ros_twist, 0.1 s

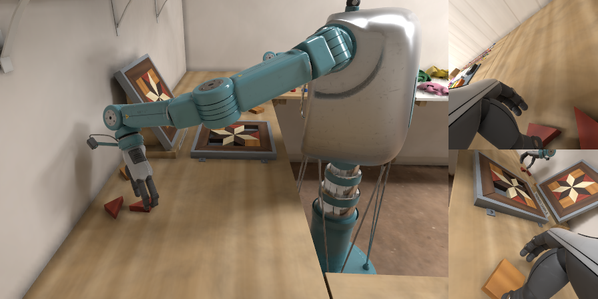R 497 -249 45, 0 0 -100, 27 96 0, 68, tips 15 5 124, 21 88 125, 4 88 125. L 393 593 45, 0 0 -100, 95 -32 0, 50, tips 15 -15 124, 21 -79 125, 4 -80 125. Base. Camera -129 998 519, 48 -74 -47, -84 -54 0

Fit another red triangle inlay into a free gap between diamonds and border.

right_twist: {linear: {x: 0.000, y: 0.000, z: 0.000}, angular: {x: 0.00, y: 0.00, z: 0.00}}
right_gripper: {position: 0.068}
right_thumb: {thumb_x: 0.000, thumb_y: 0.000, thumb_z: 0.000}
right_index: {index_x: 0.000, index_y: 0.000, index_z: 0.000}
right_middle: {middle_x: 0.000, middle_y: 0.000, middle_z: 0.000}
left_twist: {linear: {x: 0.016, y: -0.017, z: -0.014}, angular: {x: 0.00, y: 0.00, z: -0.04}}
left_gripper: {position: 0.050}
left_thumb: {thumb_x: 0.000, thumb_y: 0.000, thumb_z: 0.000}
left_index: {index_x: 0.000, index_y: 0.000, index_z: 0.000}
left_middle: {middle_x: 0.000, middle_y: 0.000, middle_z: 0.000}
cmd_vel: {linear: {x: 0.000, y: 0.000}, angular: {z: 0.00}}
